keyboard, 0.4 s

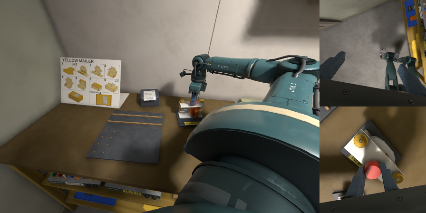R 181 381 554, 0 100 0, 45 0 89, 31. L -559 143 -150, 0 100 0, 67 0 74, 110. Base. Head -48 37. Camera 501, 0 60 80, 100 0 0

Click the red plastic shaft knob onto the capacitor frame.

R> f9 x10
